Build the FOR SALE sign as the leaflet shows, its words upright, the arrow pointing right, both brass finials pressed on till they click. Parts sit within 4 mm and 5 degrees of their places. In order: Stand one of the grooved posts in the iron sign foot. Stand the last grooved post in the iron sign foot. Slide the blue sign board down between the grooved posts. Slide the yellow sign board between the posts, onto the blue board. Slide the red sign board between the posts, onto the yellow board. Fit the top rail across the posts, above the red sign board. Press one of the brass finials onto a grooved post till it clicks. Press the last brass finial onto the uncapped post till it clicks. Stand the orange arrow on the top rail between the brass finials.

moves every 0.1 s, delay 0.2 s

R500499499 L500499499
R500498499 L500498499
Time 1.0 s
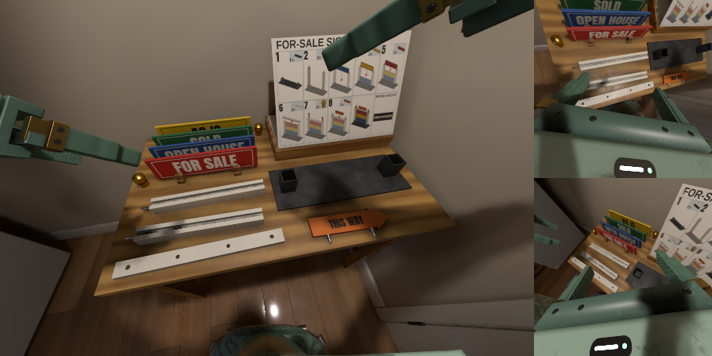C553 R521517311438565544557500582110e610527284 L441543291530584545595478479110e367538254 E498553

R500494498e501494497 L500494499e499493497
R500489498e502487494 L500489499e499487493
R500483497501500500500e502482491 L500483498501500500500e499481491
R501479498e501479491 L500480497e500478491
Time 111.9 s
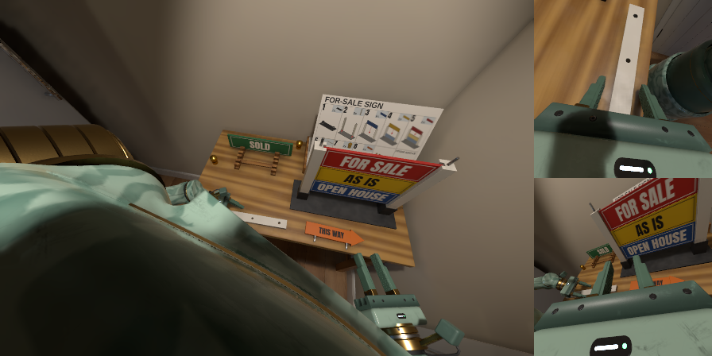C558 R555611266493518598597524502035e529593147 L470673313570570489484501401059e394586280 E538558

L500499500500500501460
L500500500500500501460
L500500500500500500460
L500500500500500500490
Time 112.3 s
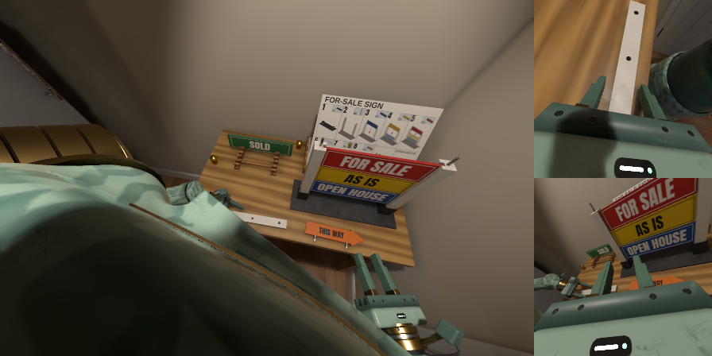C558 R555611266493518598597524502035e529593147 L470674313570571489484501401045e394587280 E538558

L500500500500500500490
L500500500500500500490
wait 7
L500501500
hold
hold
L500489501
L500477501
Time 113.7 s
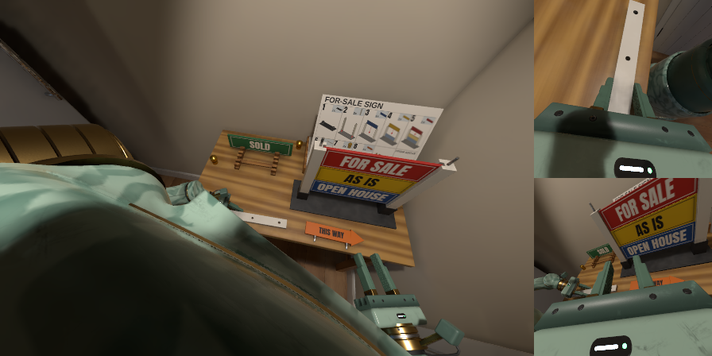C558 R555611266493518598597524502035e529593147 L470674314570571489484500401034e394587280 E538558

L503464500e484480503
L507457500e483477504
L516455500
L525457501
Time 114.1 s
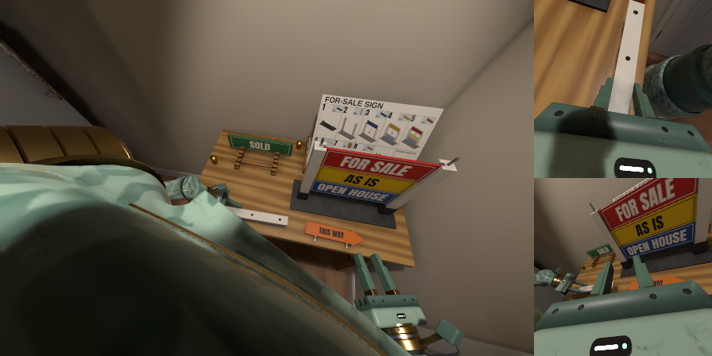C558 R555611266493518598597524502035e529593147 L470666314569571489485500401034e390581281 E538558

L534459501
L540461501
L542462501
L541462501500501500500
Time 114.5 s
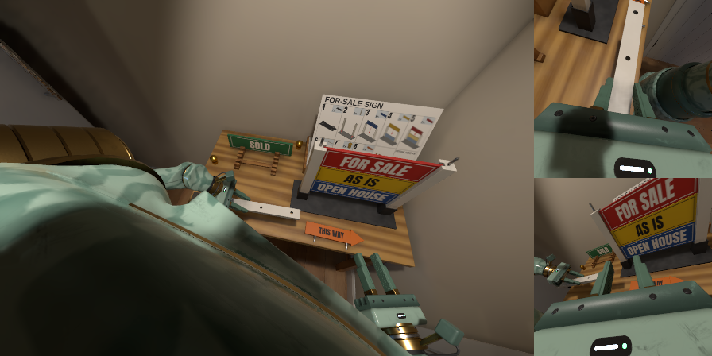C558 R555611266493518598597524502035e529593147 L482646314569571489484500401034e386575287 E538558

L541462501
L541462501e525519517
L542462501500500499500e529521518
L542462501
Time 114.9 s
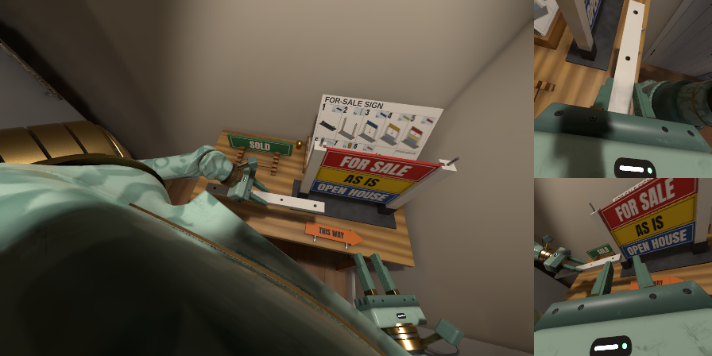C558 R555611266493518598597524502035e529593147 L499630314569572488483500401034e393579295 E538558

L542462501
L542461501
L542462501
L542462501500501499500
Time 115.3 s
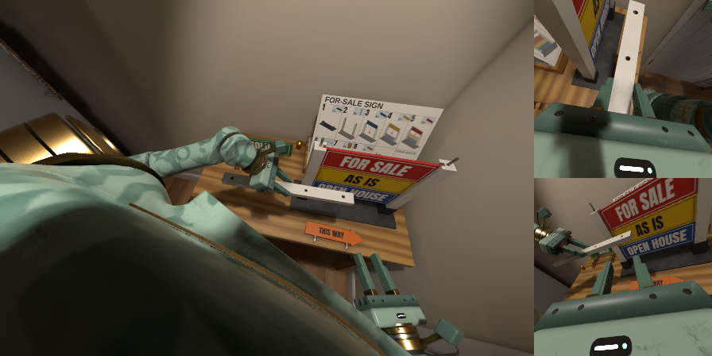C558 R555611266493518598597524502035e529593147 L514617315569571488483500401034e407588304 E538558

L542461501
L541461501
L542462502
L543464503
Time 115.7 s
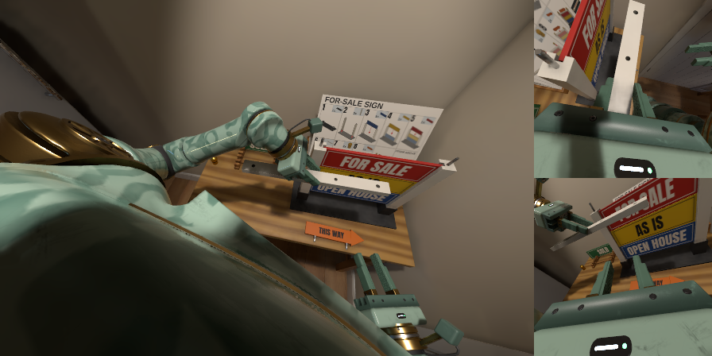C558 R555611266493518598597524502035e529593147 L532601315569571487482500402034e427590317 E538558

L545467505
L546472508500501500500e550478518
L548479512
L549487517e542478509
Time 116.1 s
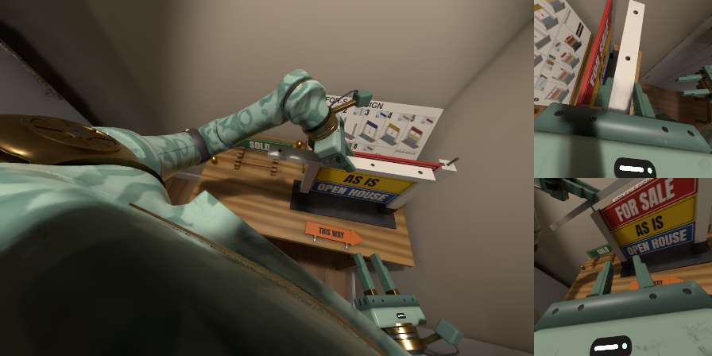C558 R555611266493518598597524502035e529593147 L552585317569571487482499402034e450585326 E538558

L547495520501500499500e536480506
L542500521
L532502517
L522502513500500499500
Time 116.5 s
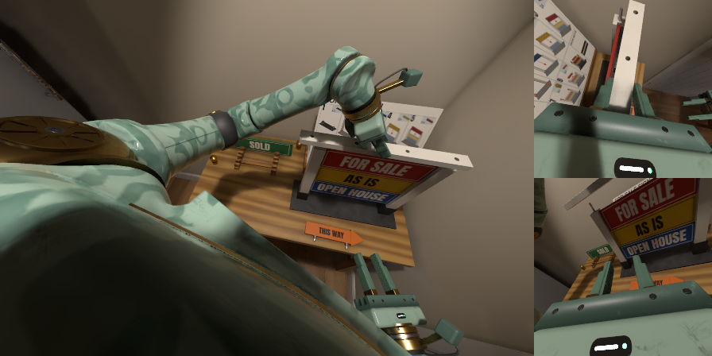C558 R555611266493518598597524502035e528593147 L572581324568572486481500402034e468576331 E538558

L511501507
hold
hold
hold
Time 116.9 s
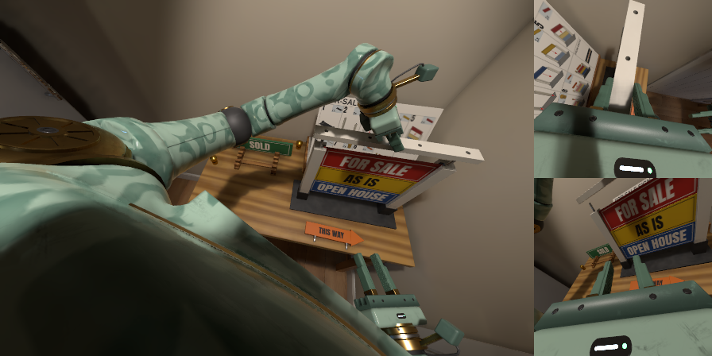C558 R555611266493518598597524502035e528593147 L580581328569571486480499402034e477572330 E538558

hold
L500504501499500499500
L499507502
L499509501499500500500
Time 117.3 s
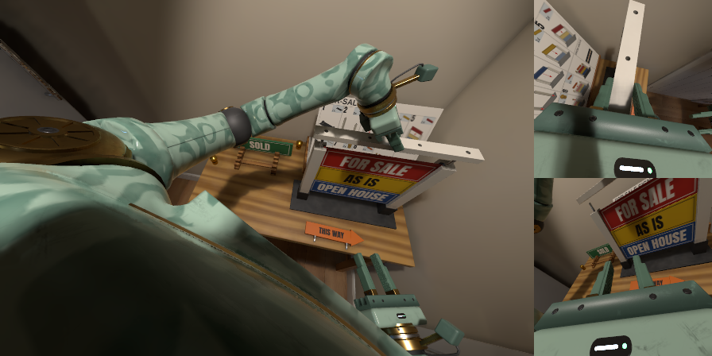C558 R555611266493518598597524502035e529593147 L580581328569571486481500402034e477572330 E538558

L500507501
L500508500
L500509499
L499510499
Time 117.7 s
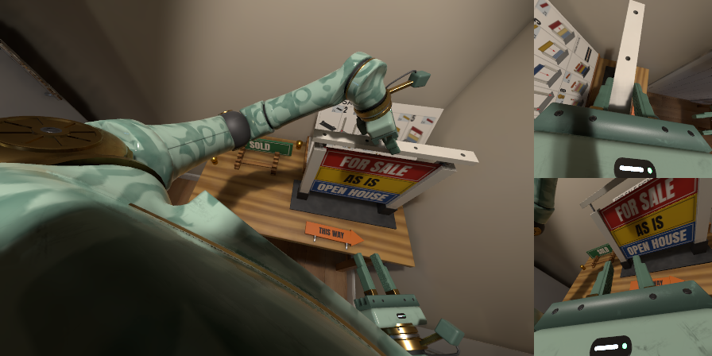C558 R555611266493518598597524502035e529593147 L580585329569571485481499402034e476574329 E538558

L500510500
L500510500
L500510499
L499506499
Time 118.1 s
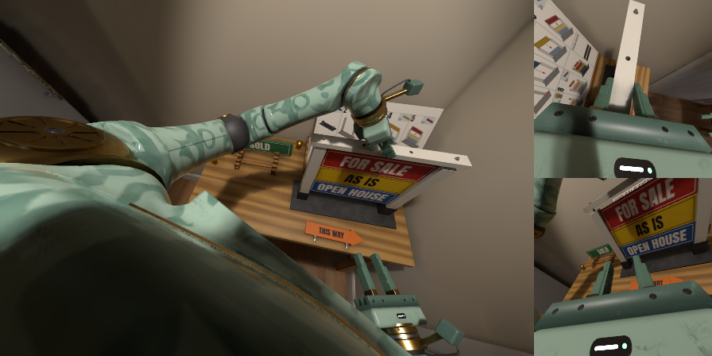C558 R555611266493518598597524502035e529593147 L580589329569571485481499402034e475576328 E538558

hold
hold
L500501500
L500501500499500500524
hold
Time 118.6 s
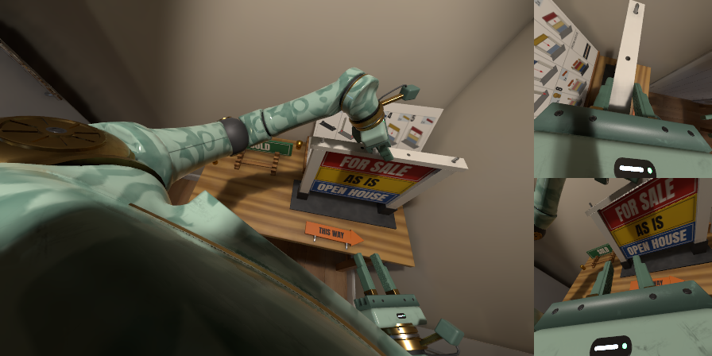C558 R555611266493518598597524502035e529593147 L580591329569570485481499402034e474578328 E538558

hold
L500499500
hold
hold
hold
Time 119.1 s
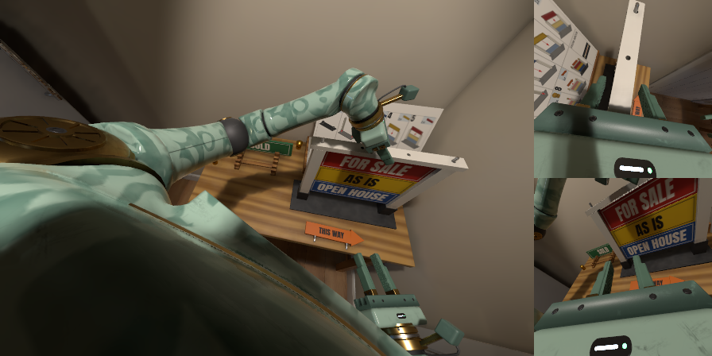C558 R555611266493518598597524502035e529593147 L580592329569570485481498402058e474578328 E538558

hold
L500488500
L500477499
L498470493
L496471483e504492504
L493479468e502498500
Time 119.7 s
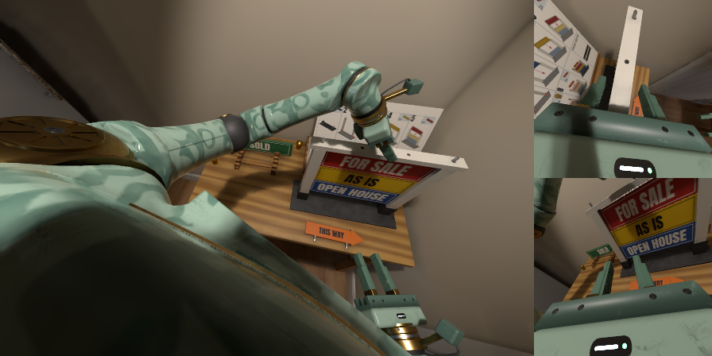C558 R555611266493518598597524502035e529593147 L580588329570570485481498402058e475575329 E538558

L491488456e498498502
L486490451e496496504
L482485455500500500500e495489509
L476474471e492483513
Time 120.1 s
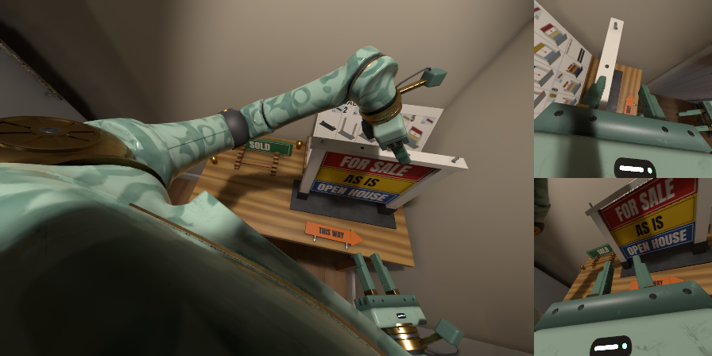C558 R555611266493518598597524502035e529593147 L578579320569570485481498402058e476573330 E538558

L471465489
L470460506
L471459517
L472459522
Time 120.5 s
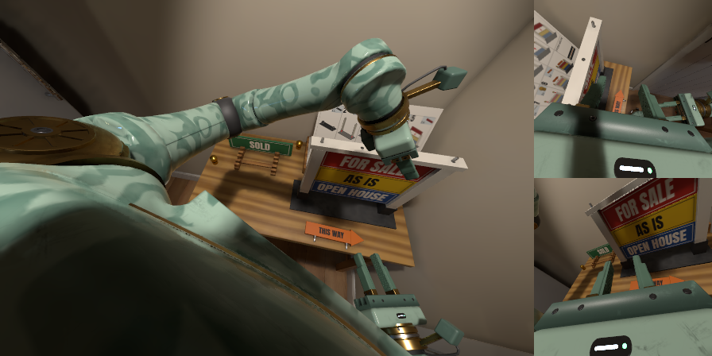C558 R555611266493518598597524502035e529593147 L568569304570570486481499402058e472567335 E538558

L472459523
L474462521
L477465519
L483473515
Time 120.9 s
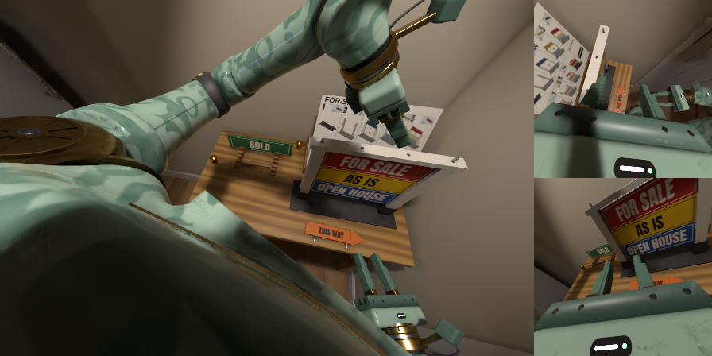C558 R555611266493518598597524502035e529593147 L557552311570570485481498402058e465557341 E538558

L488481511
L493490505
hold
hold
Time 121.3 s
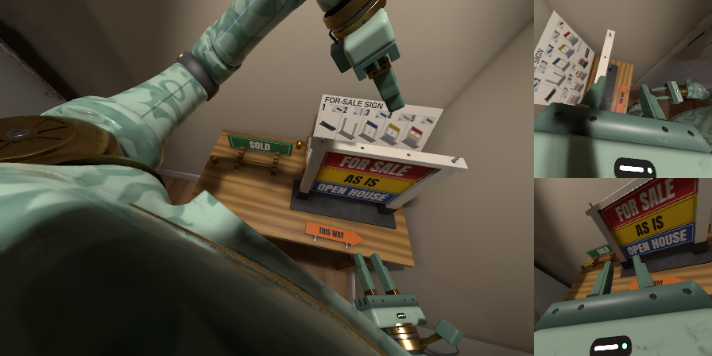C558 R555611266493518598597524502035e529593147 L549540318570570485480498402058e459550344 E538558

hold
L501500500
L501501502499499499500e503505498
L502502504498499498500
L503504508496499497500
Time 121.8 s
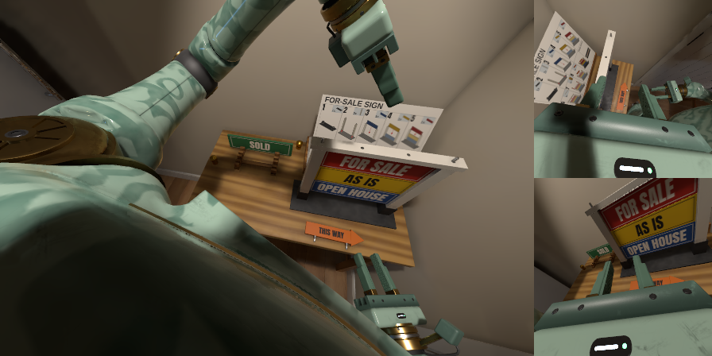C558 R555611266493518598597524502035e529593147 L548540318570570485480498402058e459549344 E538558

L504506512495498495500
L504508516494497493500e494525493
L504512520493496492500e493532490
L503516526491495492500e490534488
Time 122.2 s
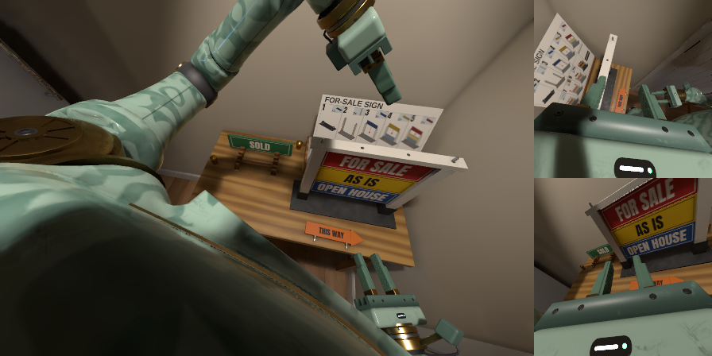C558 R555611266493518598597524502035e529593147 L550542322574565483483493402058e458554343 E538558

L501521532490493491500e485535485
L497526538491490491500e482537482
L492533543491488491500e479539478
L486541546491486492500e476539474
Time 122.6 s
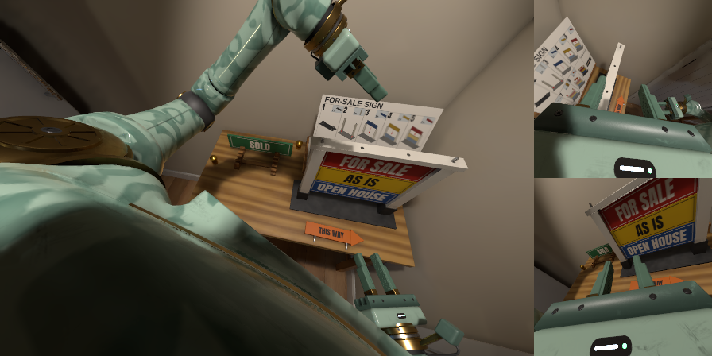C558 R555611266493518598597524502035e529593147 L550549334583553481489482402058e454568338 E538558

L478549550492483493500e472538469
L469557552493481495500e469536465
L458563551495479497500e467531463
L448570549496478500500e464527460
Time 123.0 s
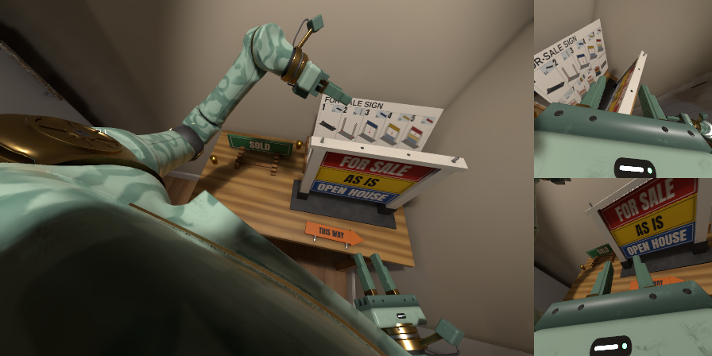C558 R555611266493518598597524502035e529593147 L543567354591542494507471405058e444584328 E538558

L437573545497477502500e463522458
L427575539498477505500e462517457
L418574531500477508500e462511457
L412570524501478510500e463506458
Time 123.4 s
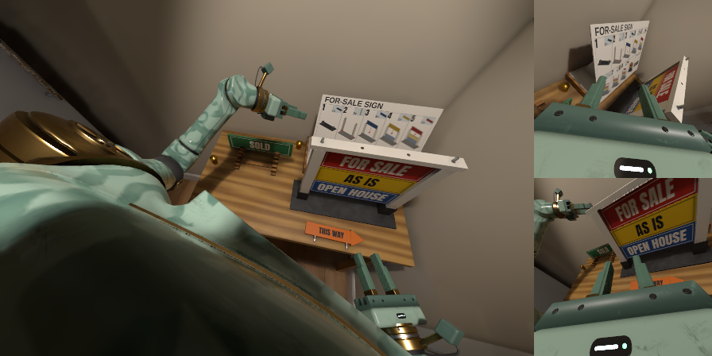C558 R555611266493518598597524502035e529593147 L520596374589542520536465413058e430595311 E538558

L408563516501480512500
L407556509502482513500
L408547504503484514500
L412539499502486514500
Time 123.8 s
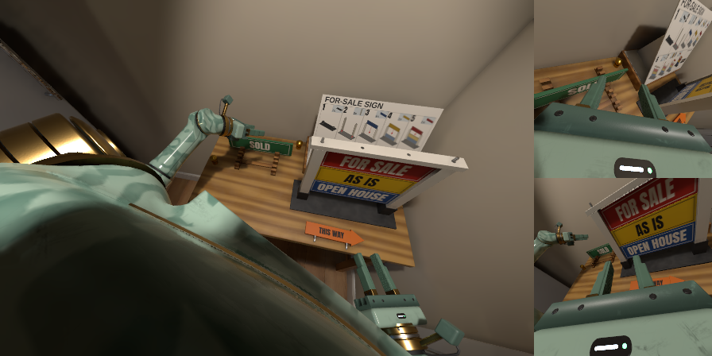C558 R555611266493518598597524502035e529593147 L488621382575551542561471426058e414598294 E538558

L420530496502488513500
L430523494502490512500
L441516493502492511500e483490481
L454510494502494509500e486490486
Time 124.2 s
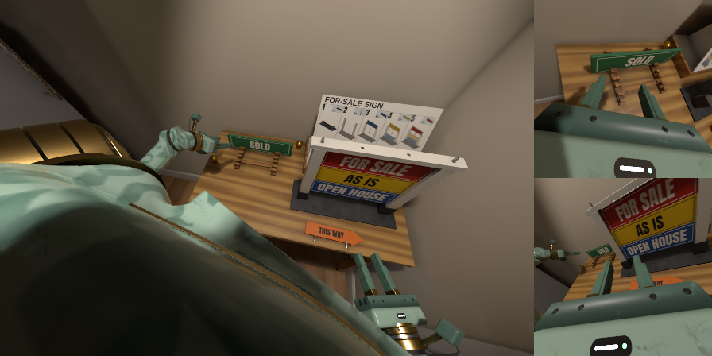C558 R555611266493518598597524502035e529593147 L448639382551563558580489441058e403595281 E538558

L467506496501496506500
L482503498501497503500
L493501499
hold
